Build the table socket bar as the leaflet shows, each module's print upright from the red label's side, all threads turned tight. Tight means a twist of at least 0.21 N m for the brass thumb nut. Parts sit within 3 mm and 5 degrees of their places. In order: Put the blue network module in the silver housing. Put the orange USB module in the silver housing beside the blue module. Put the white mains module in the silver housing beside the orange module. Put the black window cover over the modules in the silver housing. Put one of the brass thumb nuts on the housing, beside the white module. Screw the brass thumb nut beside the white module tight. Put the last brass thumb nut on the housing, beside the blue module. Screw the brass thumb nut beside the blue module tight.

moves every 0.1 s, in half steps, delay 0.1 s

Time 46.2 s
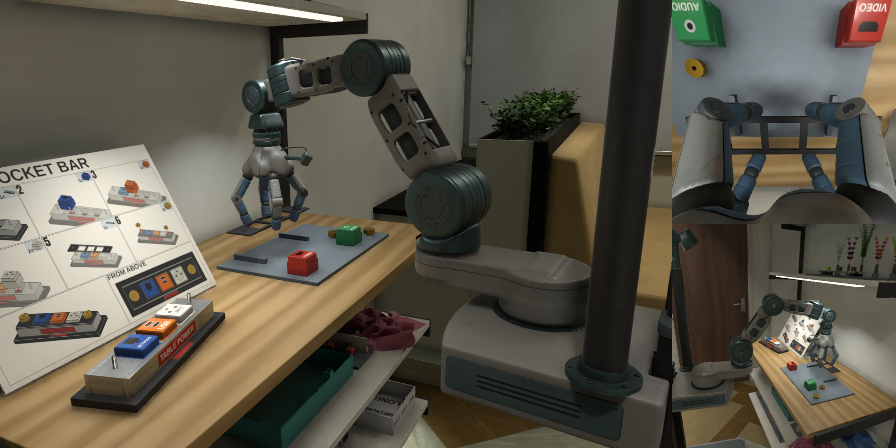C515 R461576550500600500405500469082t500450657i550500657m500551657r449500657e516498506

R481488415500496500500e500480443
R474488392500494500500
R472492382500494500500
R473496378500492500500
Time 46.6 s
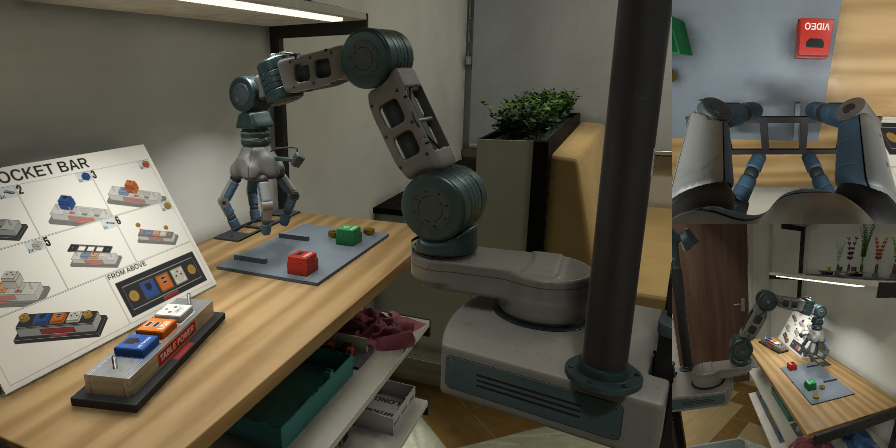C515 R456574532500600500406500466082t500450657i550500657m500551657r449500657e516494495

R471496376500492500500
R473498378498492499500
R473498378498490499500
R473498378498490499500
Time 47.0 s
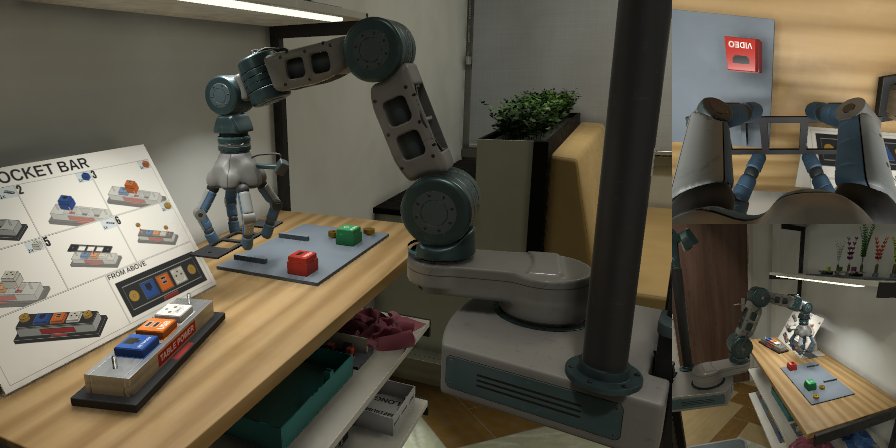C515 R450573505500600500408500460082t500450657i550500657m500551657r449500657e516492482

R473500378500490500500
R472500379500490500500
R472500379500492500500
R473500378497492500500
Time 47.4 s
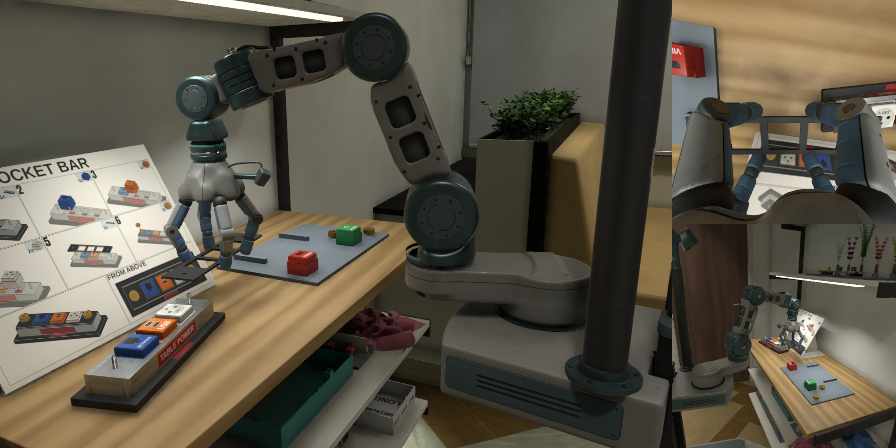C515 R444573479500600501411500454082t500450657i550500657m500551657r449500657e514491470

R473502378497492500500
R473504378500490500500
R473510381500492500500
R472514382499492502500
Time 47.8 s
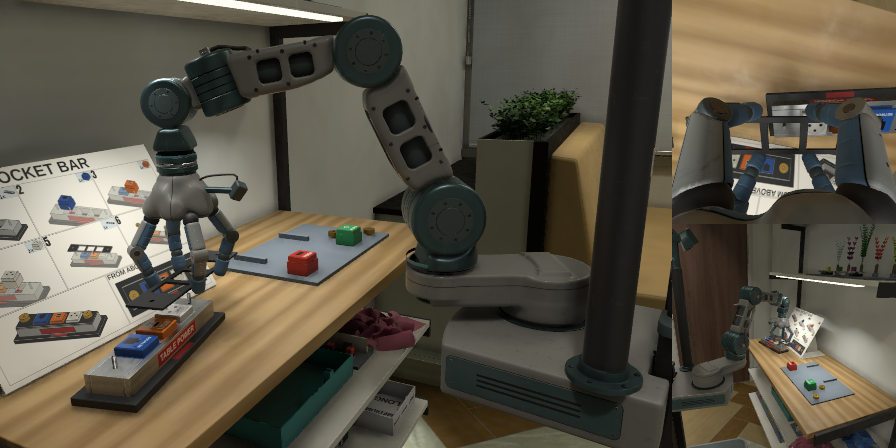C515 R438574453500600501414501449082t500450657i550500657m500551657r449500657e509493459

R475518397499494502500
R481520418
R489514447500498500500
R495506478
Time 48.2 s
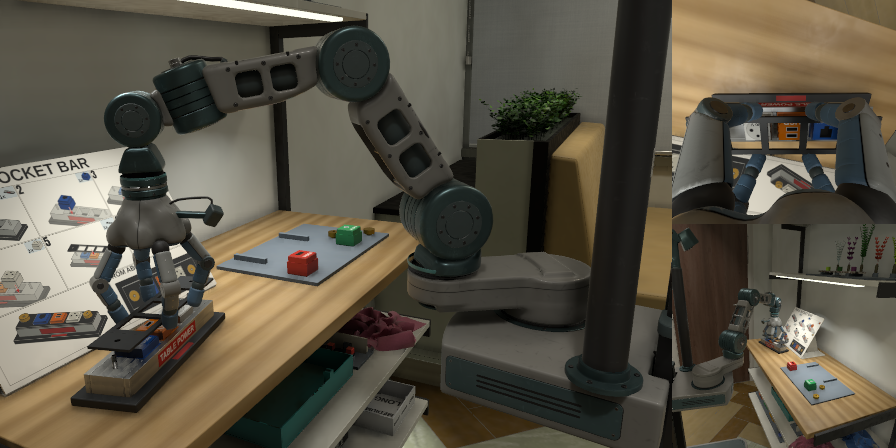C515 R434578433500600501416501446082t500450657i550500657m500551657r449500657e503497448

hold
hold
R502498501499500502500
hold
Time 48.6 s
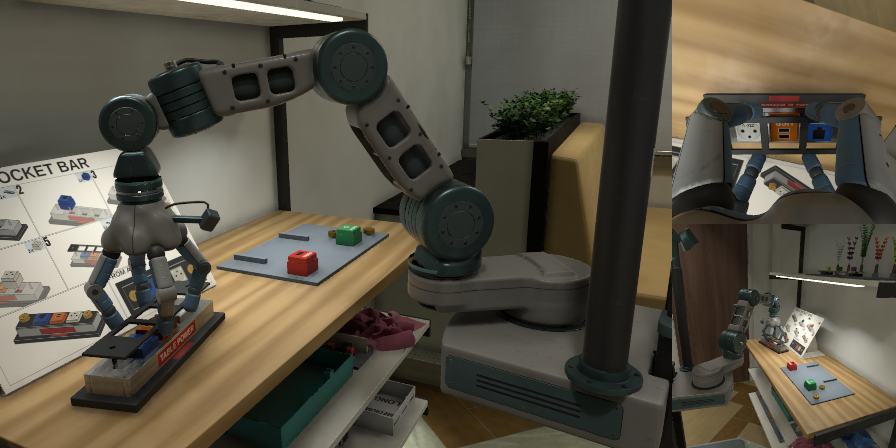C515 R433578432500600500416500445082t500450657i550500657m500551657r449500657e502498447

hold
R499504502
R499508502
R500510500
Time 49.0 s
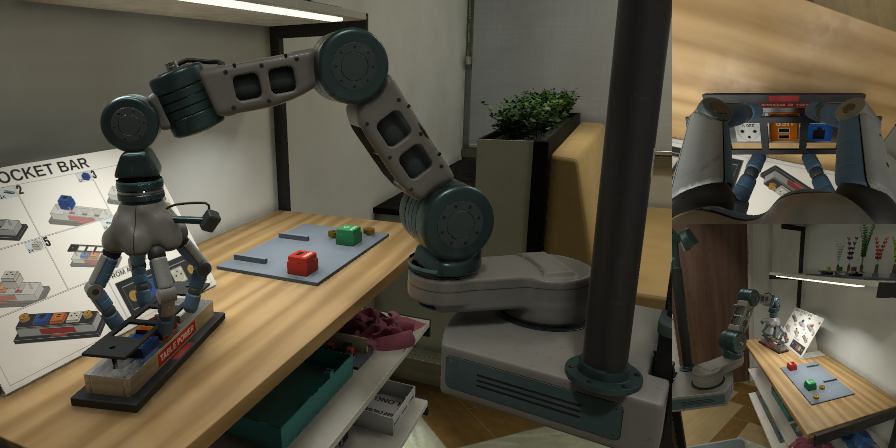C515 R433579432500600500416500445082t500450657i550500657m500551657r449500657e502498447

R500510500
R500510500
R500510500
R500512500
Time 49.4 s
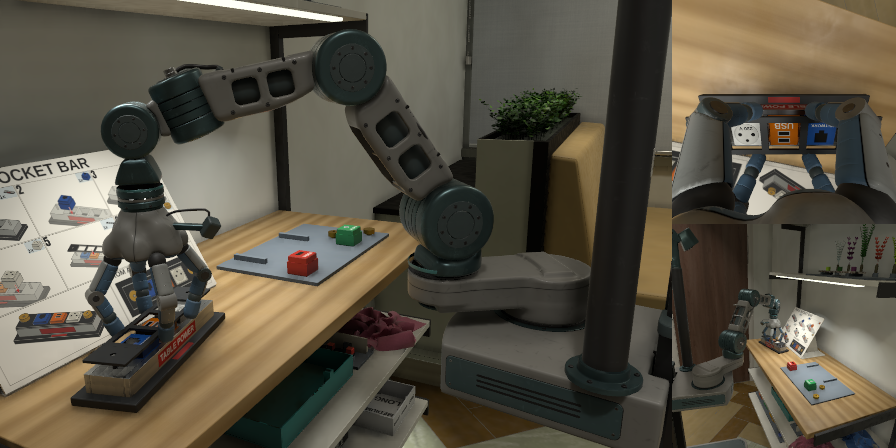C515 R433581432500600500416500445082t500450657i550500657m500551657r449500657e502498447

R500512500
R502510501
R502508501
R500504500
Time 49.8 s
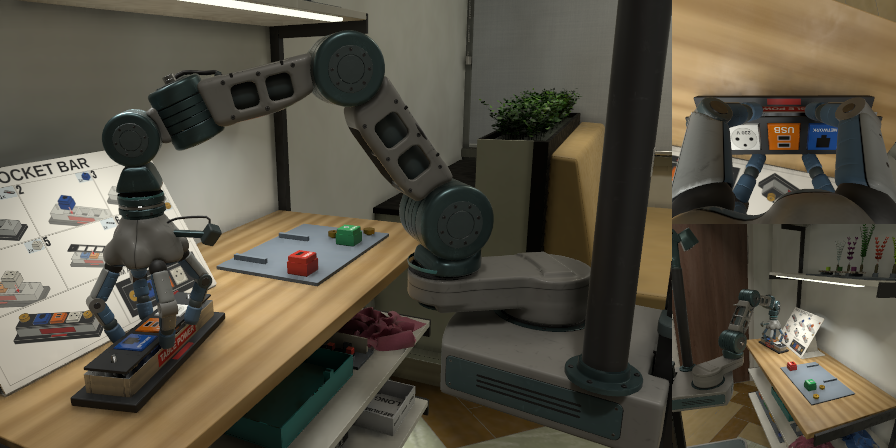C515 R433584432500600500416500445082t500450657i550500657m500551657r449500657e501498447

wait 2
Rt500508499i487499498m499487498r514499498
Rt500503499i495500499m500495499r505500499
Rt500499500i501500500m500501500r499500500
Rt500497500i503500500m500503500r497500500
R500500500t500495500i505500500m500505500r495500500
Rt500487500i513500500m500512500r488500500
Rt500486500i514500500m500513500r487500500
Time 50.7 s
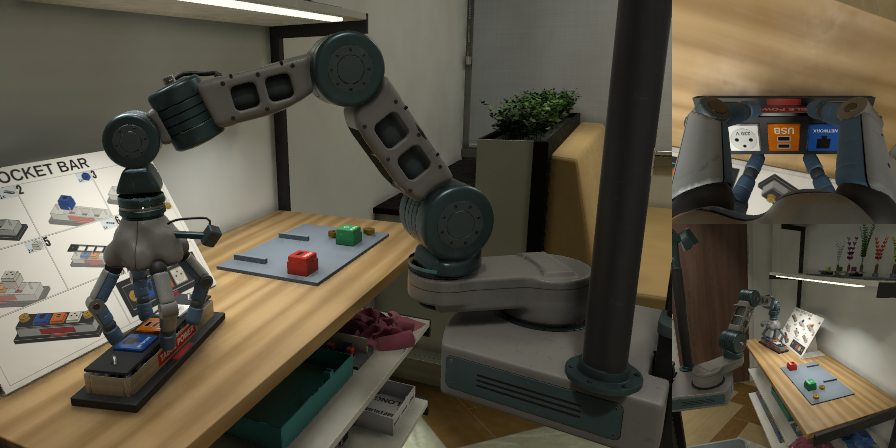C515 R433584432500600500416500445088t500447657i553500657m500554657r446500657e501499447

Rt500492500i509500500m500508500r492500500
Rt500499500i503500500m500502500r498500500
Ri499500500
hold
R500496500
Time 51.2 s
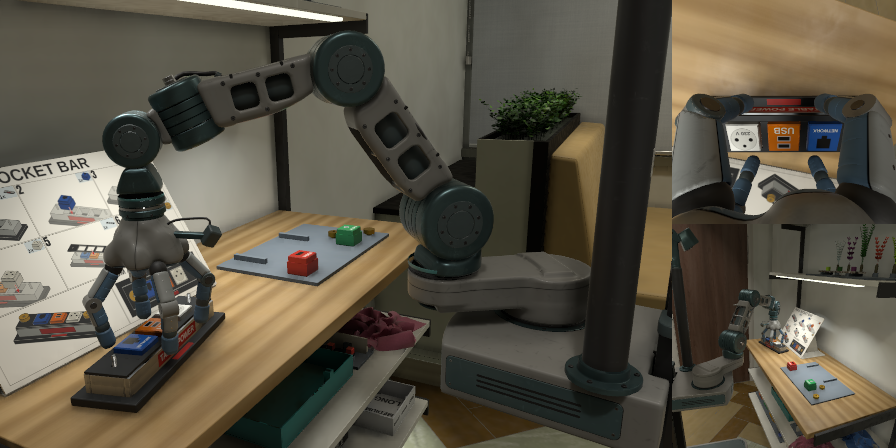C515 R433584432500600500416500445109t500436657i565500657m500564657r436500657e501498447

R500490500
R502472504
R504456508
R509456520
